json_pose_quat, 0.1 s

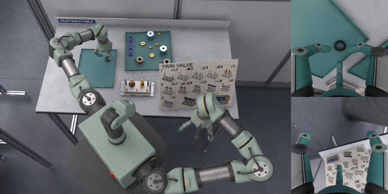R 355 -140 289, 0 0 -100, 0 100 0, 142, tips 0 -82 147, 71 41 147, -71 41 147. L 348 619 45, 0 0 -100, 89 46 0, 49, tips 0 32 133, 28 -16 133, -28 -16 133. Base. Camera -85 -329 1436, 28 36 -89, 77 -64 -2
{"right": {"position": [0.355, -0.140, 0.289], "rotation": [0.001, 0.000, -1.000, 0.000], "gripper": 0.142, "thumb": [0.000, -0.082, 0.147], "index": [0.071, 0.041, 0.147], "middle": [-0.071, 0.041, 0.147]}, "left": {"position": [0.348, 0.619, 0.045], "rotation": [0.002, 0.521, 0.854, 0.000], "gripper": 0.049, "thumb": [0.000, 0.032, 0.133], "index": [0.028, -0.016, 0.133], "middle": [-0.028, -0.016, 0.133]}, "base": [0.000, 0.000, 0.000]}

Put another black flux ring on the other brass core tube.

{"left": {"position": [0.349, 0.617, 0.024], "gripper": 0.048}}
